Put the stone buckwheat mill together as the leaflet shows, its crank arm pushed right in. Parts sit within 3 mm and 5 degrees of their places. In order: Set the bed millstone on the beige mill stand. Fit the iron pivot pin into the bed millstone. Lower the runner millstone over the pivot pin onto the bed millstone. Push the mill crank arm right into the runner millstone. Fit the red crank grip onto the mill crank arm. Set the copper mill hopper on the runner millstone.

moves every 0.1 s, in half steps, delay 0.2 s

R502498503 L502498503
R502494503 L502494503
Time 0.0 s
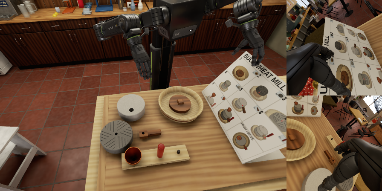C547 R498595383500600500547500412081t513490603i518589604m503590605r489590602l476588586e442580455 L608585387500600500453500588081t513510603i518411604m503410605r489410602l476412586e642532470

R499484503e500484500 L502484503e499486498
R499468503e500468500 L499468503e498470497
R499450503e500450500 L499450503e498452497
R502434503e501440497 L500436504e497442499
R502426503e501438494 L500426504e497438499
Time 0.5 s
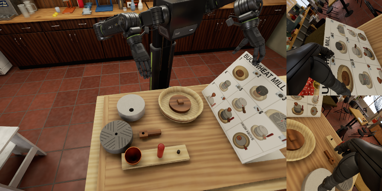C547 R498593382500600500547500412081t513490603i518589604m503590605r489590602l476588586e442578455 L609583387500600500453500588081t513510603i518411604m503410605r489410602l476412586e642530470

R502428503e501438494 L502430503e497438499
R502432503e501438497 L502432503e497440499
R501438502e501440497 L502438503e499444498
R499442503e500442500 L500442504e499444498
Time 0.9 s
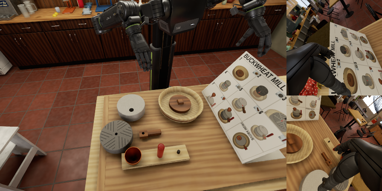C547 R499583383500600500547500412081t513490603i518589604m503590605r489590602l476588586e442569455 L608573387500600500453500588081t513510603i518411604m503410605r489410602l476412586e642521470

R499440503e500442500 L499440503e498444497
R500440504e500440500 L499440503e498442497
R502438503e500438500 L501440502e498442497
R502446503e499438503 L502446503e498442497
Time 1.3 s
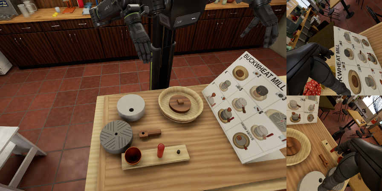C547 R498574382500600500547500412081t513490603i518589604m503590605r489590602l476588586e442559455 L608563387500600500453500588081t513510603i518411604m503410605r489410602l476412586e642512470

R502458503e499448503 L502460503e500452496
hold
hold
hold
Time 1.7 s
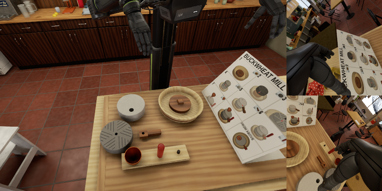C547 R499565383500600500547500412081t513490603i518589604m503590605r489590602l476588586e442550455 L608555387500600500453500588081t513510603i518411604m503410605r489410602l476412586e642503470

hold
L500496504
B500498498
B501491495
B503483489
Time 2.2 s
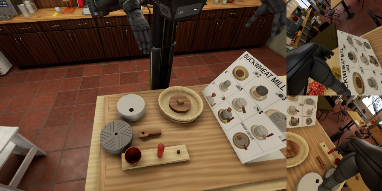C547 R499564382500600500547500412081t513490603i518589604m503590605r489590602l476588586e442548455 L608554387500600501453500588081t513510603i518411604m503410605r489410602l476412586e642501470

B504474483
B504466478
B505458474
B506452470
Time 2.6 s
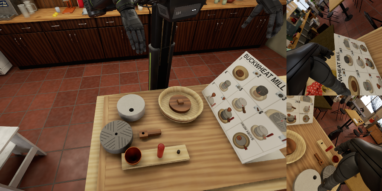C547 R490563381500600500544500410081t513490603i518589604m503590605r489590602l476588586e435548455 L600554382500600500456500590081t513510603i518411604m503410605r489410602l476412586e635501463

B506448467
B506445465
B507442463
B507441462
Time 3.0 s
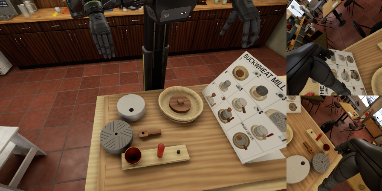C547 R461564375500600500537500407081t513490603i518589604m503590605r489590602l476588586e414548454 L571554367500600501464500593081t513510603i518411604m503410605r489410602l476412586e614501446

B507442463
B506444464
B506448466
B506452469
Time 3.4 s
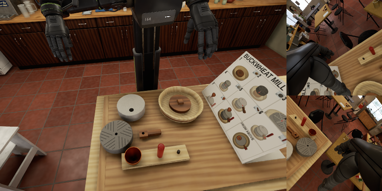C547 R425564372500600500526500403081t513490603i518589604m503590605r489590602l476588586e387548457 L533554352500600501474499597081t513510603i518411604m503410605r489410602l476412586e584501426

B505458474
B504465478
B504473482
B503481487
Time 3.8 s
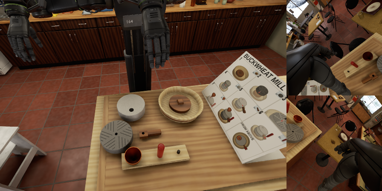C547 R395564374500600500517500401081t513490603i518589604m503590605r489590602l476588586e364548460 L500554343500600500483500599081t513510603i518411604m503410605r489410602l476412586e559501412

B501490494
hold
hold
hold
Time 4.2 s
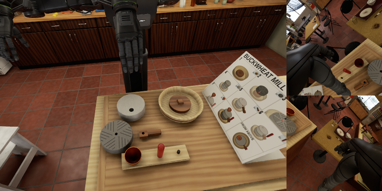C547 R382564375500600500513500401081t513490603i518589604m503590605r489590602l476588586e355548463 L486554340501600501487500599081t513510603i518411604m503410605r489410602l476412586e548501407

hold
hold
hold
hold
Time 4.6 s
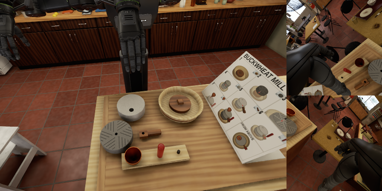C547 R383564375500600500513500401081t513490603i518589604m503590605r489590602l476588586e355548463 L488554341500600500487500599081t513510603i518411604m503410605r489410602l476412586e547501407

hold
hold
hold
hold
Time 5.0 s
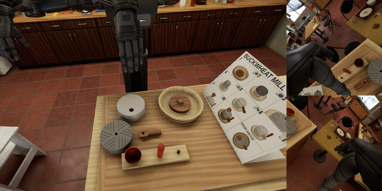C547 R382564375500600500513500401081t513490603i518589604m503590605r489590602l476588586e355548463 L487554341500600500487500599081t513510603i518411604m503410605r489410602l476412586e547501407

hold
hold
R498504501500506496500
R494512499500516488500e502512503
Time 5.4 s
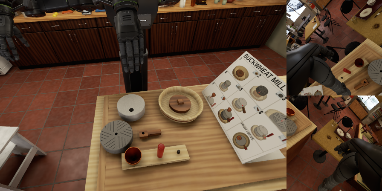C547 R382564375500600500513500401081t513490603i518589604m503590605r489590602l476588586e355548463 L487554341500600500487500599081t513510603i518411604m503410605r489410602l476412586e547501407

R485526495501528478500e504524507
R480542491501542468500e507538507
R477560486503554456500e511554510
R482576478504564446500e514566508
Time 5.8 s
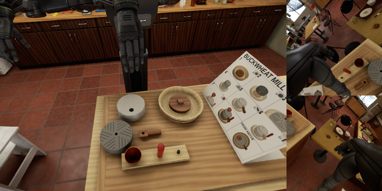C547 R381566374505600500507500400081t513490603i518589604m503590605r489590602l476588586e355550464 L487554341500600500487500599081t513510603i518411604m503410605r489410602l476412586e547501407

R489594471505572436500e521582503
R506610461507576427500e527592495
R528624450509578421500e534602483
R555630437512576417500e543606466
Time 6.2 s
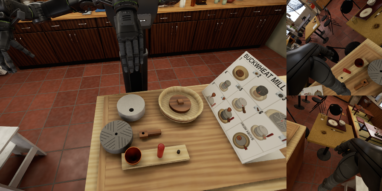C547 R379577371531595497476505403081t513490603i518589604m503590605r489590602l476588586e357559465 L487554341500600500487500599081t513510603i518411604m503410605r489410602l476412586e547501407

R586632427515570415500e552610451
R621626417518564416500e560606437
R651614410520556419500e566600421
R676596408520548423500e571588410
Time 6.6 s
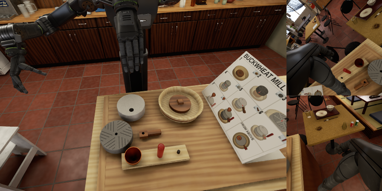C547 R386596362565574483446530421081t513490603i518589604m503590605r489590602l476588586e363575461 L487554341500600500487500599081t513510603i518411604m503410605r489410602l476412586e547501407

R693576412520538431500e573574405
R699554422519530441500e572558403
R695534435518522449500e568542405
R679520447517514459500e561530412
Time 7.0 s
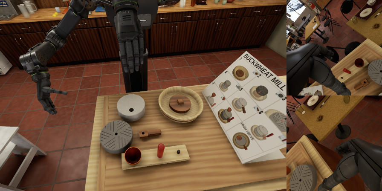C547 R411612347584545469446562442081t513490603i518589604m503590605r489590602l476588586e374590449 L487554341500600500487500599081t513510603i518411604m503410605r489410602l476412586e547501407

R655508462513510468500e554518424
R625502474510506475500e543510437
R591498483507504484500e531504455
R556496491504502491500
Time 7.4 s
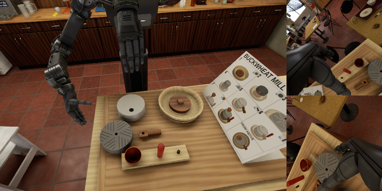C547 R440616338590526464459579454081t513490603i518589604m503590605r489590602l476588586e384595435 L487554341500600500487500599081t513510603i518411604m503410605r489410602l476412586e547501407

hold
R513498501
hold
hold
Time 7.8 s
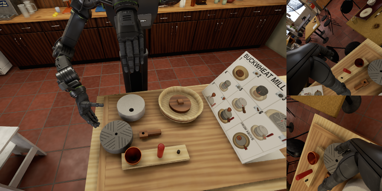C547 R452616335591521463464583458081t513490603i518589604m503590605r489590602l476588586e388596430 L487554341500600500487500599081t513510603i518411604m503410605r489410602l476412586e547501407

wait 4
R502496503
hold
hold
R502498503
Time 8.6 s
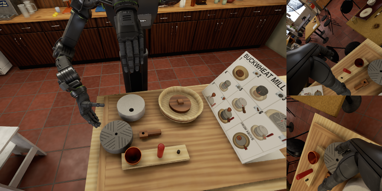C547 R452616335591521463464583458081t513490603i518589604m503590605r489590602l476588586e388596430 L487554341500600500487500599081t513510603i518411604m503410605r489410602l476412586e547501407

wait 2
R502500503 L502514499506492510500
L501534494514484522500
R502502503 L503558489522472536500
R504504502 L504578483530464547500
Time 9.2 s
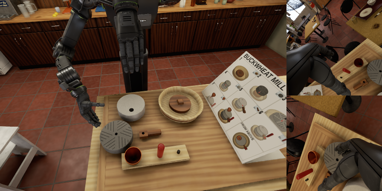C547 R452616336591521463464583458081t513490603i518589604m503590605r489590602l476588586e388596430 L487555341498600502485498599081t513510603i518411604m503410605r489410602l476412586e547501407

R504506502 L503590482534458554500
R504506502 L503598482537456559500e527588471
R504506502 L503600482537456559500e527592476
R502506503 L503602482538454561500e527598479
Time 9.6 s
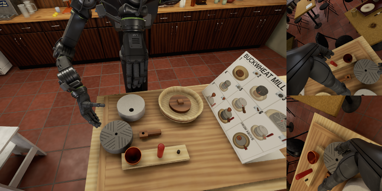C547 R452617336591521463464583458081t513490603i518589604m503590605r489590602l476588586e388596430 L486567338472595514470477593081t513510603i518411604m503410605r489410602l476412586e550510403

L501602483538454561500e524600482
R503504501 L501604483540454560500
R503504501 L501604483540454560500
R504504502 L500604486537454559500
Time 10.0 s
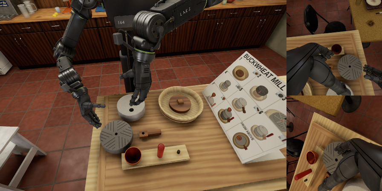C547 R452618336591521463464583458081t513490603i518589604m503590605r489590602l476588586e388597430 L485582335439576521462448576081t513510603i518411604m503410605r489410602l476412586e555525399

R504504502 L500606486537452559500
L500606488537452559500
R502502503 L498606489537454559500
R501502502 L496602490534458554500
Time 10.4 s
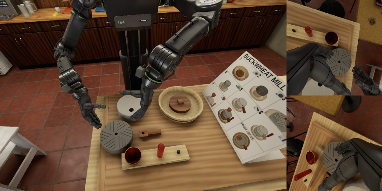C547 R453619336591521463464583458081t513490603i518589604m503590605r489590602l476588586e389597430 L483598332413548515467422554081t513510603i518411604m503410605r489410602l476412586e558542399

R501502502 L496592493527466542500
L493576497518478529500
L496550500
L498526504504494507500
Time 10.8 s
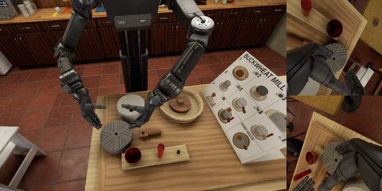C547 R453619335591521463464583458081t513490603i518589604m503590605r489590602l476588586e389597430 L482612330402520501482407533081t513510603i518411604m503410605r489410602l476412586e557560401

hold
hold
hold
hold
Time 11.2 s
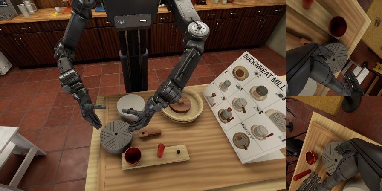C547 R453619336591521463464583458081t513490603i518589604m503590605r489590602l476588586e389597430 L481617329401515498485406530081t513510603i518411604m503410605r489410602l476412586e555566403

L501498502
hold
Lt509492502i501494497m500497500
Lt534471500i504484492m500487497r499493498l499498499
Lt547444486i509472481m501471489r496483492l494493495
Lt535430470i509473478m501470485r494476486l489488489
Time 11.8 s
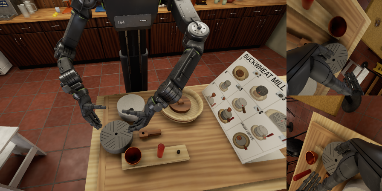C547 R453619335591521463464583458081t513490603i518589604m503590605r489590602l476588586e389597430 L481617329401515498485406530081t518506605i518409603m503408605r489410602l476412586e554566403

Lt513445472i507484484m501475483r493474480l488488488
Lt498469482m501486488l489490488
Lt497488492i502495493m501492492r497491490l492494491
Lt496494496m500496496
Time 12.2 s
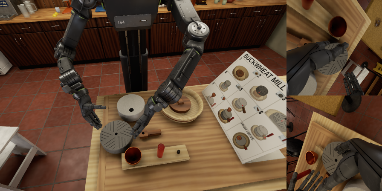C547 R453619335591521463464583458081t513490603i518589604m503590605r489590602l476588586e389597430 L481617329401515498485406530045t562436579i528382584m504374588r483381585l465401576e554566403

Lt498496498
Rt509508502i501506497m500503500r500501500 Li500497496l499498497
Rt534529500i504515492m500515497r499507498l499502499
Rt547556486i508527482m501529489r496519491l494507495 Ll499498497
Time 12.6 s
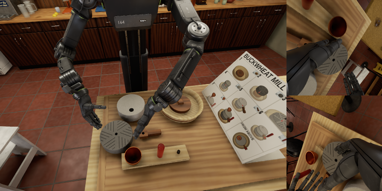C547 R453619336591521463464583458081t513490603i518589604m503590605r489590602l476588586e389597430 L481617329401515498485406530040t558427573i529380581m505369583r481376578l459398572e554566403

Rt535570470i509526480m501533482r493527483l489512490
Rt513555472m501524482r493521485l488514486
Rt498531482i504507492m501513488r495515485l490508490
Rt497512492i502507492m501506493r498508491l492504493
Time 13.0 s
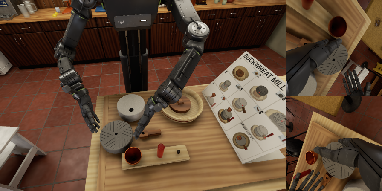C547 R453619335591521463464583458055t563551587i526615588m504623592r484613590l468597579e389597430 L481617329401515498485406530040t558426573i529379580m505369584r481376578l459397570e554566403

Rt497506496l495502496
R502502503 L502502503
R504522502 L498520504
R507542503 L493542504
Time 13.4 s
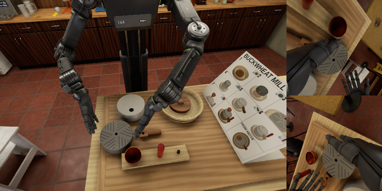C547 R453619336591521463464583458041t559572574i529621580m505630585r481624578l459604569e389597430 L481617329401515498485406530040t558426573i529378580m505369584r481376578l459397570e554566403

R514560500 L486558504
R521562499 L479562504
R531548497 L467548507
R542526495 L459526509e451510498
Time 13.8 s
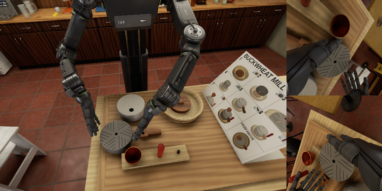C547 R454626335591521463464583458040t558573573i529622580m505629586r481624578l459604569e391599431 L480623329401515498485406530040t558426573i529378580m505369583r481376578l459397570e551569403

R546510495 L455510511
R545502496m499503496 L460500511m500499499
R538500497r499498503 L466498510
Rr499496506 Lm499503505r500504506
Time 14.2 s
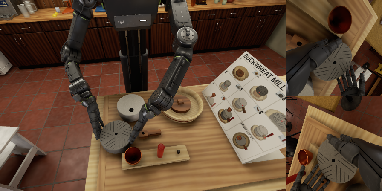C547 R459631335590522463462582458042t558573573i529622580m507633581r482627575l459604569e396601430 L475628330401517498483406530042t558426573i529378579m506365578r481373575l459397570e544572403

Rm497497505r498494509 Li500499499m498506508r500506508
Ri500500499m497495507r498492511 Lm498507510r500507510
Rm496494508r498491513 L484498508m497509512r500509512
Rm497493509r498489515 Lm497509513r500509513
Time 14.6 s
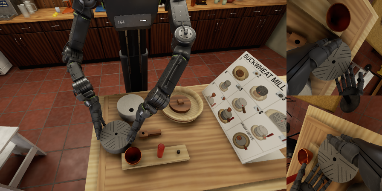C547 R461631334589525462459581458043t558573573i529623578m506636576r482629570l458605568e398602429 L473628330402520497480407530044t558426573i529377577m506363574r481371570l459397570e542571402

Ri500501498m497492510r498488516 Li499501501m497510514r500510514
R522498501m497492511r499486517l501499502 L479496508i500501501m497511515r501511515
R526498500i499502497m497491512r499485518 L476496510m497513517r501513517
R526494500m496490513r499484519 L474492511m497514517r501514517
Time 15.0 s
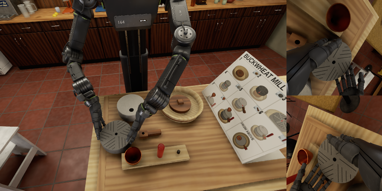C547 R461631334589526462459581459043t558573573i529622579m506635577r481629571l458605568e398602429 L473629330402520497480407530043t558426573i529377578m506364575r480371571l459397570e542571402

R526490500m496489514r499483520 L476486510m497515518r502515519
R526480500i500501497r499481521l502498502 L476478510m497516519r502516520
R524470501i500501496m497487515r499480522 L477468512m497517520r503517520
R525458503i500502496m497487516r500479523 L475456513m498518521r503517520
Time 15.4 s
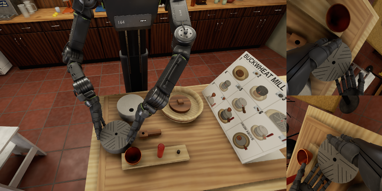C547 R461631334588527462458581459043t558573573i529623578m505635577r480629571l458605568e399602428 L473628329402522497478407530043t558426573i529377578m505364576r479372572l459397570e542570402

R525444506i500501498m499486517r502477524l502498503 L476442515m499519522r504518521
R525432510i500500499m500485518r504476525l502497504e494490490 L476430522m499521523r504521523
R522422517m501483520r505475526 L473420529m499522524r504523524
R522412528m501482520r505474527 L472410541m498523524r504524525e541460493
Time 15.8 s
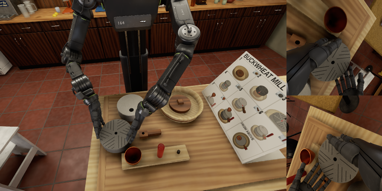C547 R461627334589527462458581460043t558573573i528622579m502636576r477628571l458604568e398602428 L473624329402522497478407530043t558426573i529377578m505364576r480371571l459397570e545568401

R521404541m502482520r505473527l502498504 L470402554m498524524r504525525e552450496
R522404557m502481521r506473527 L466402571m498524524r504526525e557444500
R521410567r506473526l502499503 L467408582m497525524r504527526e549450500
R521426567m501480521r505472526l501500501 L466426581m497526524r503527526e541460505
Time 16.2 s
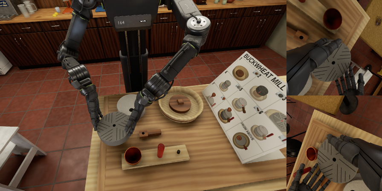C547 R460615338588527462457581460042t558573573i528621581m504635578r478628573l459603570e393599428 L473613333403522497478407530042t558426573i529377578m506365578r481372573l459397570e553560400

R522444554r505472526l501500500 L466444571m496526525r503528526
R525464536m500479521 L468464551m496526524
R526478519l500501499 L469476534m496527524
Rm500479521l500502497
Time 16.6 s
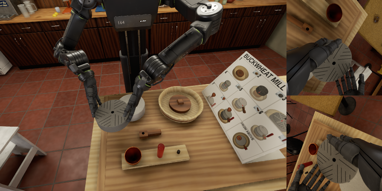C547 R459605347588528461457581460042t558573573i528621581m505634579r480627574l460603571e388597432 L472603342403523496477408530042t558426573i529377578m505366579r480373575l459397570e562548400

Rm499478521 Lm496528525
Rl500501498
Rm499477521
Rl499501498 Lr505527524
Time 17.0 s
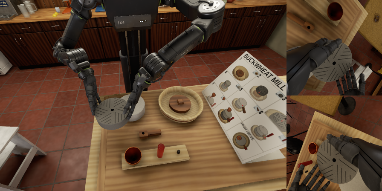C547 R459605348588528462457581460041t558573573i528621581m505633580r480627574l460604570e387597433 L472602344403523497477407530042t558426573i529377578m505366579r480374575l459397570e563546401

Rm499477521l499501497
Rm499476522l499501497 B500501501
Rl499501497 B499505509
Rl499501496 Lr506527524 B497513524
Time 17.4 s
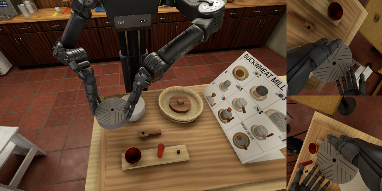C547 R459605349588528462457581460041t558573573i528621580m505633580r480627574l459603570e387597433 L472602344403524497477408530042t558426573i529377578m505366580r479374576l459397570e563546401

Rm498475523l499502496 Lm497528524 B495522542
Rl499502495 B493529556
Rl499502496 B492534564
Rm498474524l500500499 Lr506526523 B491536568
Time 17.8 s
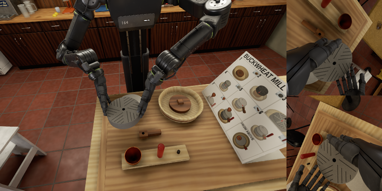C547 R475605349591528469460581457042t558573573i528621580m505633580r480627574l458604569e395597428 L489602346404524489474408528042t558426573i529377578m505367580r480374576l459397570e573546408

B491535566
Rm498473524l501500500 B492531559
Rl500501499 B494525547
B496517532
